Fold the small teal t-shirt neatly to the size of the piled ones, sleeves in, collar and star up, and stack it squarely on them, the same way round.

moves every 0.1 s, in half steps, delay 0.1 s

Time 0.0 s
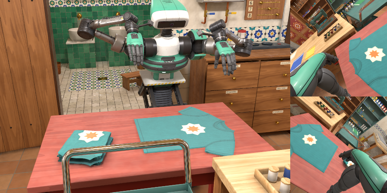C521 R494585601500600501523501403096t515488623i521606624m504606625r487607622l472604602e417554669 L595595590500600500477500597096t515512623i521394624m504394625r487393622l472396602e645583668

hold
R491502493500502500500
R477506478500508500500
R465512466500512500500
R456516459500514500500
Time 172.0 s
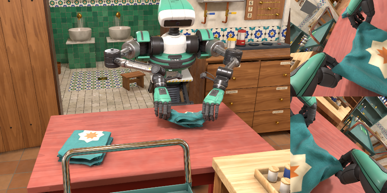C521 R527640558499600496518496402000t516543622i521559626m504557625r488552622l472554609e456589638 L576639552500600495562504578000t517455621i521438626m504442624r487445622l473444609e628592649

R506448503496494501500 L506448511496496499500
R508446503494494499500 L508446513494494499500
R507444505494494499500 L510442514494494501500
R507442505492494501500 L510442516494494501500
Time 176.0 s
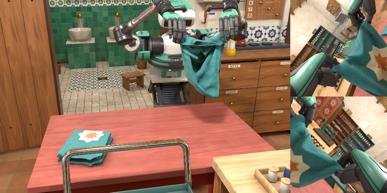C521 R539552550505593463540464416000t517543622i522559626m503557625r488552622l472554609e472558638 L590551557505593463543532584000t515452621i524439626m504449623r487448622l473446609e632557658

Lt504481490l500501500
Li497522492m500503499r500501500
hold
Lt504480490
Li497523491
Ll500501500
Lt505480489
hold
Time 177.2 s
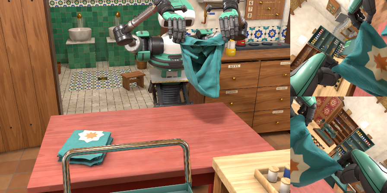C521 R539552550505593463540464415000t517543622i522559626m503557625r488552622l472554609e472558638 L590551557505593463543532584000t513452621i518438627m504449623r487450622l473448609e632557658

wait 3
Lt505483492i501521493m501502499l500499500
Lt504496498i502514496m500498500r500496500l500495500
Lt502509502i502507498m500494501r500493500
Lt501513503i501504498m500493502r500493500l500495500
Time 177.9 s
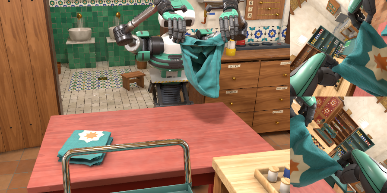C521 R539552550505593463540464416000t517543622i522559626m503557625r488552622l472554609e472558638 L590551557505593463543532584000t514454622i521439627m504448623r487446622l473445609e632557658

Lt501513503m500493502r500495500l500495500
Lt501508502i500502499m500495502r500498500
Lt501507501i500497500m500493501r500495500l500493500
Lt500503500i500496500m500496500l500495500
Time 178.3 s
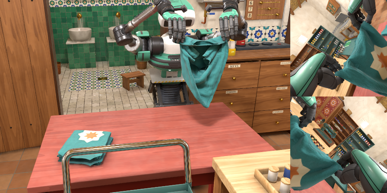C521 R539552550505593463540464416000t517543622i522559626m503557625r488552622l472554609e472558638 L590551557505593463543532584011t515467625i521442625m504441625r487441622l473440609e632557658

hold
Lt500499500i500499501m500501500r500499500
Lt500503500i500496500m500497500r500496500l500496500
hold
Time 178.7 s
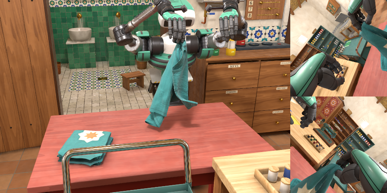C521 R539552550505593463540464415000t517543622i522560626m503557625r488552622l472554609e472558638 L590551557505593463543532584017t515469625i521437626m504437625r487437622l473435609e632557658

hold
hold
Lm500499500
hold
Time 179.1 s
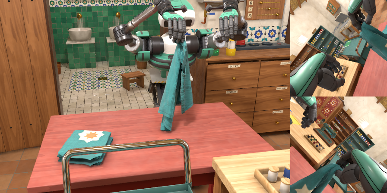C521 R539552550505593463540464416000t517543622i522560626m503557625r488552622l472554609e472558638 L590551557505593463543532584023t515472625i521434625m504434625r487434622l473432609e632557658

Lt500504500i500496500m500496500r500496500l500496500
Lm500496500
hold
Lt500500499i500500501m500501500r500500499l500501500
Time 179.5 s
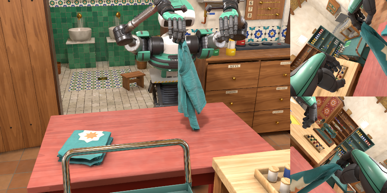C521 R539552550505593463540464416000t517543622i522560626m503557625r488552622l472554609e472558638 L590551557505593463543532584030t515475625i521431625m504431625r487430622l473428609e632557658

L504496503t500504500i500496500m500496500r500496500l500496500
L511490506t500501500i500499500m500499500r500499500l500499500
L519486509t500506500i500495500m500495500r500495500l500494500
L521486511t500502500i500498500m500498500r500498500l500499500
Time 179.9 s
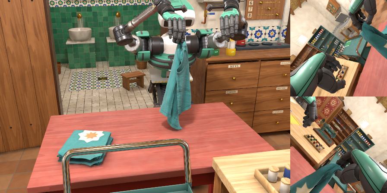C521 R539552550505593463540464416000t517543622i522560626m503557625r488552622l472554609e472558638 L592549557505593463543532584035t515478624i521428625m504428625r487428622l472426609e633556659

L519488511t500505500i500495500m500495500r500495500l500495500
L517488511t500502500
L518494515504502503500t500505500i500495500m500495500r500495500l500495500
L521506523510506504500t500502500i500498500m500497500r500497500
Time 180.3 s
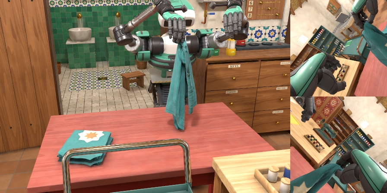C521 R539552550505593463540464416000t517543622i522560626m503557625r488552622l472554609e472558638 L595547560505593463544531584045t515482624i521423625m504423625r487423622l472421609e635556660

L522516530512508502500t500505500i500496500m500496500r500496500l500496500
L521520532514508502500t501502500i500498500m500498500r500498500l500498500
L521520532514508502500t501505500i500495500m500496500r500496500l500496500
L519520531514508502500t500502500i500498500m500498500r500498500l500496500
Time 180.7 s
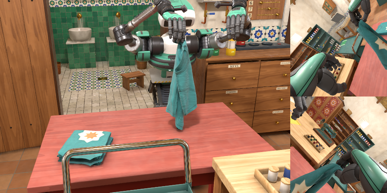C521 R539552550505593463540464416000t517543622i522560626m503557625r488552622l472554609e472558638 L599551565502596471547525584051t515486624i521420625m504420625r487419622l472417609e639558662

L519520531514508502500t500505500i500496500m500496500r500495500l500496500
L521520532514506502500t500507500i500494500m500494500r500494500l501497500
L514514525510506502500e516502513
Ll500498500
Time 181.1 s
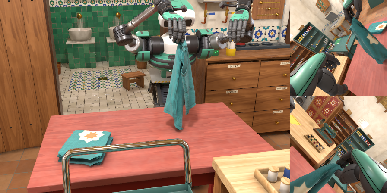C521 R539552550505593463540464416000t517543622i522560626m503557625r488552622l472554609e472558638 L604555572499598480551518584064t515492624i521414626m504414625r487413622l473411609e644561664

hold
hold
L500500500l500498499
hold
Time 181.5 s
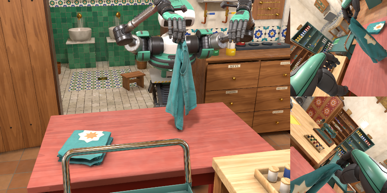C521 R539552550505593463540464416000t517543622i522560626m503557625r488552622l472554609e472558638 L604555573499598480552517584068t515495624i521412626m504412625r487412622l473412609e645560665

hold
Ll499497499
hold
hold
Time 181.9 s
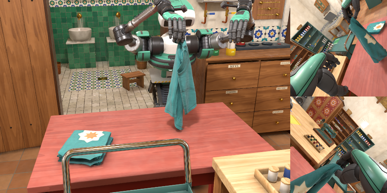C521 R539552550505593463540464416000t517543622i522560626m503557625r488552622l472554609e472558638 L604556573499598480552517584068t515495624i521412626m504412625r487412622l473412610e645560665

hold
hold
hold
hold
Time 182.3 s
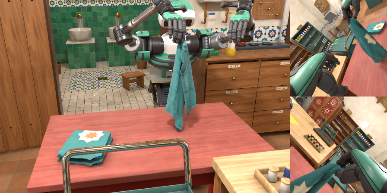C521 R539552550505593463540464416000t517543622i522560626m503557625r488552622l472554609e472558638 L604556573499598480552517584068t515495624i521412626m504412625r487412622l473412610e645560665

hold
hold
hold
hold
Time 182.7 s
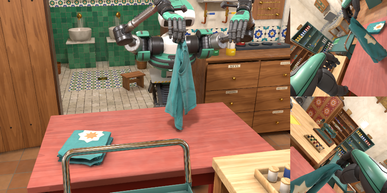C521 R539552550505593463540464416000t517543622i522560626m503557625r488552622l472554609e472558638 L604556573499598480552517584068t515495624i521412626m504412625r487412622l473412610e645560665

hold
hold
hold
hold
hold
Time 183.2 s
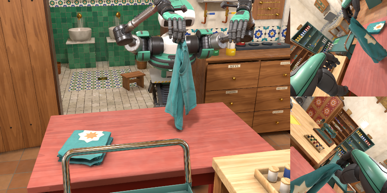C521 R539552550505593463540464416000t517543622i522560626m503557625r488552622l472554609e472558638 L604556573499598480552517584068t515495624i521412626m504412625r487412622l473412610e645560665

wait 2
R500496502 L500502502m500499500r500499500
R502486502498500498500 L501518506502502502500i500499500l499497499
R504476503496500497500 L505536509502506502500t500502500i500498500m500498500r500498500l499496499
R504468501494498497500 L508552513502508502500
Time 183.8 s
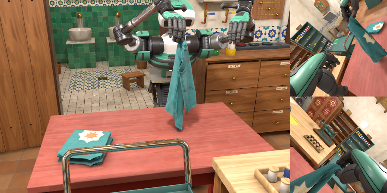C521 R539550550505592462539463416000t517543622i522560626m503557625r488552622l472554609e472558638 L604558573498598481553517583069t515495624i521411626m504411625r487411622l473412610e645561665

R506462501493498495500 L510562516502510502500t500503500i500498500m500498500r500498500l500495498
R506456501491500493500 L509572518501512504500
R506452503489500492500 L509578520503514505500t500503500i500497500m500497500r500497500l500497499
R506450503489498494500 L511582520503514505500t500502500e534544526
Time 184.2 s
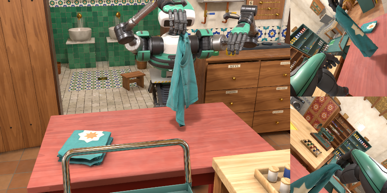C521 R541542550509590457538457418000t517543622i522560626m503557625r488552622l472554609e474556638 L606572576494598482559518579074t515498624i521409626m504409625r487409622l473409608e653570668

R506448503489498494500 L511584520504514503500t500502500i500497500m500497500r500497500l499496498e532540529
R508450501491498493500r500499500 L511584520504514503500e530538531
R508450501491498493500 L509580520504514503500t500502500i500498500m500498500r500498500l500497499
R506456503491500493500e507486507 L509576518504512503500t500502500
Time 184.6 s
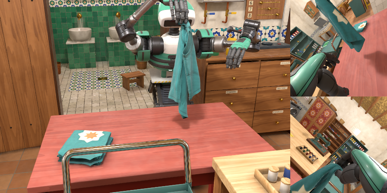C521 R543531550514586450537449422000t517544622i522560626m503557625r488552622l472554609e477553639 L608591581490598486567517572080t515500624i521406626m504406625r487405622l473407608e661580675

R504460503491500495500e505486507 L510568516502510502500t500502500i500498500m500498500r500498500
R504466503493498495500e505486507 L508556515502510502500
R504470501494498497500e509490505 L506546513502508502500
R502482500496500497500 L503526507
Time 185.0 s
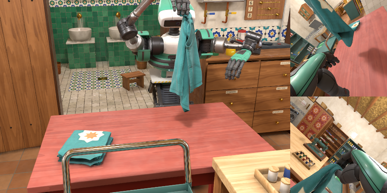C521 R544523550518582446536444425000t517544622i522560626m503557625r488551622l472554609e479550641 L610604584488598488571517568083t515502624i522404626m503404625r487404622l472404607e664586679

hold
hold
hold
hold
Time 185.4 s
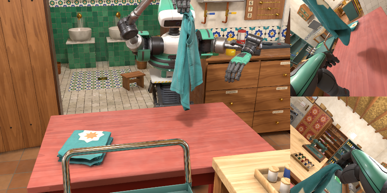C521 R544522550518582446535443426000t517544622i522560626m503557625r488551622l472554609e479549641 L610605584487598488572517568084t515502624i522404626m503404625r487404622l472404607e664586679

hold
hold
hold
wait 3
L494502499501494506500l500499499
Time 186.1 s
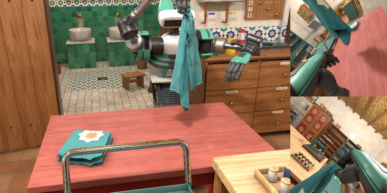C521 R544523550518582446535443426000t517544622i522560626m503557625r488551622l472554609e479550641 L610605584488598488572517568084t515502624i522404626m503404625r487404622l472404607e664586679

L488506496502490512500t500501500
L487508494501486516500
L485508494501484518500i499499500m501499500r501499500l499497499
L483508493501482518500
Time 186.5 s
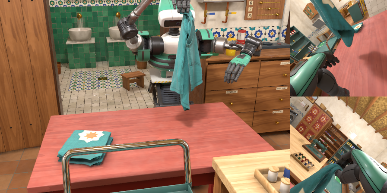C521 R544523550518582446535443426000t517544622i522560626m503557625r488551622l472554609e479550641 L607606583478597488563524574085t515503624i521403626m504404625r487403622l473406607e664588680

L483508493501482520500t500501500m500499500r500499500l499496498
L481510493503482523500
L481510491503480523500i500499500m500499500r500499500
L479512493503478523500
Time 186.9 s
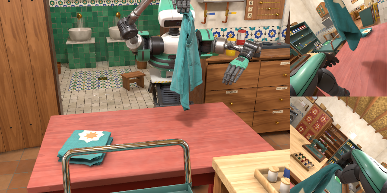C521 R544522550518582446535443426000t517544622i522560626m503557625r488551622l472554609e479550641 L603608582467593486550530581086t515504624i521403626m504403625r487403622l473405607e665590682

L479512493500478524500t500501500m500499500r500499500l499496498
L477512492502478525500m500499500r500499500
L477512490502476527500i500499500m500499500r500499500
L477514490502476527500m500499500r500499500
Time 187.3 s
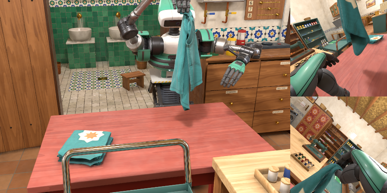C521 R544522550518582446535443426000t517544622i522560626m503557625r488551622l472554609e479550641 L598610580454587481531535588089t515505624i521402626m504402625r488401622l473405607e666592684

L475516490502476527500t500501500m500499500r500499500l500496498
L475514490502474527500m500499500r500499500
L475514492502474529500i500499500m500499500r500499500l499496498
L473514492502474529500m500499500r500499500
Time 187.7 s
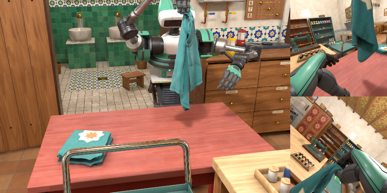C521 R544523550518582446535443426000t517544622i522560626m503557625r488551622l472554609e479550641 L592613577442577473507538592091t515506624i521401626m504401625r488400622l473403606e666594685

L471514491504474529500t500501500m500499500r500499500l499496498
L471514491504474529500m500499500r500499500
L473516492502474529500i500499500m500499500r500499500
L473514490502474529500m500499500r500499500
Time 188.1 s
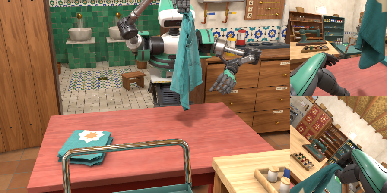C521 R544523550518582446535443426000t517544622i522560626m503557625r488551622l472554609e479550641 L585616575433564462480534592093t515507624i521399625m504400626r487399622l472402605e664602683

L475514490502474529500t500501500m500499500r500499500e478554488
L473514492502476529500m500499500r500499500
L473514492502476527500i500499500m500499500r500499500l500497498
L475514492502476527500m500499500
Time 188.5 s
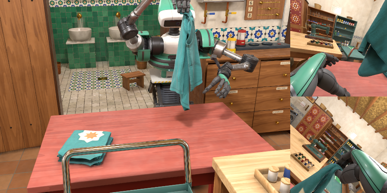C521 R544523550518582446535443426000t517544622i522560626m503557625r488551622l472554609e479550641 L580618573429552453461527588095t514508624i521398625m504399626r487398622l472401605e661610682

L475512492502476525500t501501500m500499500r500499500
L475512492500478524500
L475510494501480522500m500499500r500499500l499496498
L479512495503480523500
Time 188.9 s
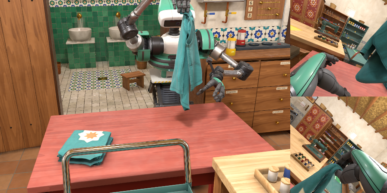C521 R544523550518582446535443426000t517544622i522560626m503557625r488551622l472554609e479550641 L575621571430539440442516580096t515509624i521397625m504398626r487397622l473401605e651625679

L479510495503480521500i500499500m500499500r500499500
L479512495501482518500
L481508495501484518500t500501500m500499500e463528490
L483508495501484516500e465524491
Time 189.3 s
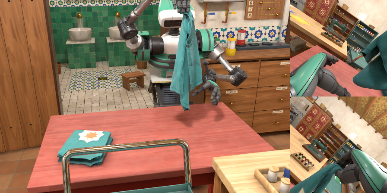C521 R544523550518582446535443426000t517544622i522560626m503557625r488551622l472554609e479550641 L571622569433530432430505571096t515509624i521398625m504397626r487396622l472399604e643633678

L483508495502486514500e467522493
L488506498500492510500
L496500499
hold
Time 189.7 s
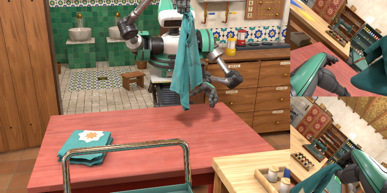C521 R544522550518582446535443426000t517544622i522560626m503557625r488551622l472554609e479550641 L569623568436526428425499567096t515510624i521398625m504396626r487396622l472399604e638636677

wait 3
L498500500
L490500498500496500500
L481500495500490500500
L471500491500488500500
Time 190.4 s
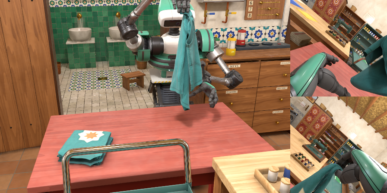C521 R544523550518582446535443426000t517544622i522560626m503557625r488551622l472554609e479550641 L568624568436526428425500566096t515510624i521398625m504396626r487396622l472399604e637636677

L469502489500486500500t500499501m500499500r500501500
L468502485500484500500i500499500m500501500
L469502481500482500500t500499500i500501500m500502500r500501500l499500500
L467504479500482500500t500496501m500501500e446498471
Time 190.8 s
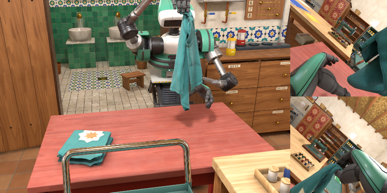C521 R544523550518582446535443426000t517544622i522560626m503557625r488551622l472554609e479550641 L562624565445526421418499557096t515509624i521398625m504397626r487397622l472399604e624639671

L467506477500482500500t500499501m500502500r500502500
L469504477498484500500l500499500
L471506475500488498500t500499500i500502500l501500500
L476506472500492500500t500497501m500499500r500502500l501500500
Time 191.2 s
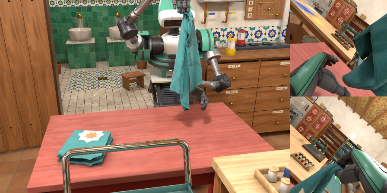C521 R544523550518582446535443426000t517544622i522560626m503557625r488551622l472554609e479549641 L555625560455526415412500547094t515507625i521399625m504399626r487399622l472400605e613638666

L479508468t500489502i500506501m500502500r500503500l500502501
L483510467500500500500t499498500i500502500m500504500
L487510468t500494501i500503501m500502500r500503500l500502501
L490508470t500505498i500499499m500501499r500501500
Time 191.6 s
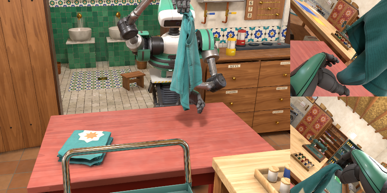C521 R544523550518582446535443426000t517544622i522560626m503557625r488551622l472554609e479549641 L551628553457526414411500545083t515501626i521404626m504401626r487402622l472402606e607636663

L492504476t500501500i501500500m500501500r500502500
L494504485t500488501i500506501m500505500r500504500l500503501
Lt500501500i500499500m500501500r500502500l500501501
Lt500491500i500505500m500503500r500503500l500503501
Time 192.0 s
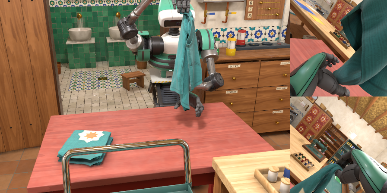C521 R544523550518582446535443426000t517544622i522560626m503557625r488551622l472554609e479549641 L549629549457526414411500545076t515496626i521407627m504404625r488405622l473404607e604634661

L502498502t500508498i500497499m500499500r500498500l500499499
Lt500500499i500499500m500503500r500502500l500501501
Lt500489500i500505500m500507500r500505500l499501500
Lt500503499i500499499m500499500r500498500l499496498
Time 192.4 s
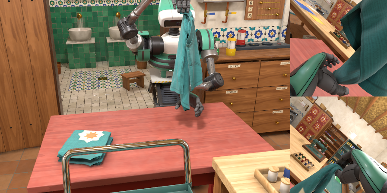C521 R544523550518582446535443426000t517544622i522560626m503557625r488551622l472554609e479549641 L550629549457526414411500545078t515498625i521405626m504406625r488406622l473407608e604634661

Lr500496500
Ll500498499
Li500498500
hold
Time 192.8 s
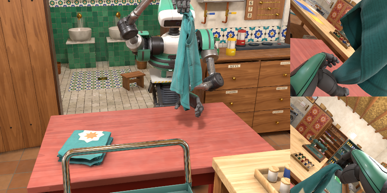C521 R544523550518582446535443426000t517544622i522560626m503557625r488551622l472554609e479549641 L550629549457526414411500545082t515501624i521405625m504404625r488404622l472404606e604634661

hold
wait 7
Lt500497500i500502500m500502500r500501500l500505502
Lt500491500i500508500m500507500r500507500l500513503
Lt500487500i500512500m500512500r500511500
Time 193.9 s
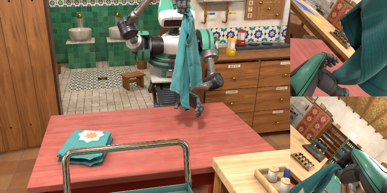C521 R544523550518582446535443426000t517544622i522560626m503557625r488551622l472554609e479549641 L550629549457526414411500545080t515500624i521405625m504405625r488404622l472408608e604634661

Lt500487500i500512500m500512500r500511500
Lt500488500i500512500m500512500r500512500l500504500
Lt500498500i500501500m500501500r500507500l500501500
Lt500490499i500505499m500502499r500506500l500503500
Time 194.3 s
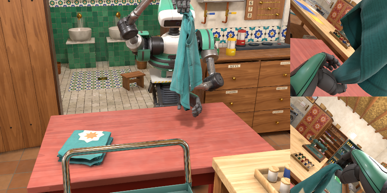C521 R544523550518582446535443426000t517544622i522560626m503557625r488551622l472554609e479549641 L550629549457526414411500545049t515485624i521421625m504420625r488420622l472419609e604634661

Lt500499500i500504500m500504500l500503500
Lt500498500m500505500r500503500
Lm500504500
Lt500491499i500504500m500501500r500504500l500503500
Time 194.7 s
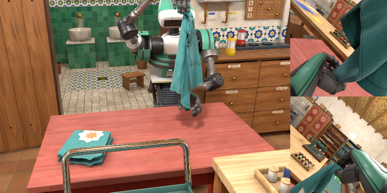C521 R544523550518582446535443426000t517544622i522560626m503557625r488551622l472554609e479549641 L550629549457526414411500545043t515482624i521424625m504423625r488424622l472422609e604634661

Lt500500501i500501500m500501500r500502500l500501500
Lt500496500i500506500m500506500r500506500l500505500
Lt500493500i500510500m500512500r500511500l500510500
Lt500489500i500511500m500512500r500508500l500511500
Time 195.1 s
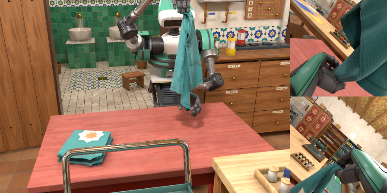C521 R544523550518582446535443426000t517544622i522560626m503557625r488551622l472554609e479549641 L550629549457526414411500545035t515478624i521429625m504427625r488428622l472426609e604634661

Lt500492498i500504499m500501499l500505500
Lt502481494i500510497m500504498r500504500l500504500
Lt503472489i499515495m500507497r500505500l500504500
hold
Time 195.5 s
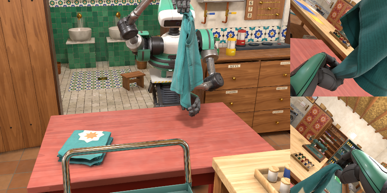C521 R544523550518582446535443426000t517544622i522560626m503557625r488551622l472554609e479549641 L550629549457526414411500545000t517456619i521444623m504438623r488438622l472436610e604634661

Lm500505499r500503500l500503500
Lt502490496i500510497m500504500r500503500l500503500
Lt502490496i500511496r500503500
Lt502489495i500512495m500503499r500503500l500503500
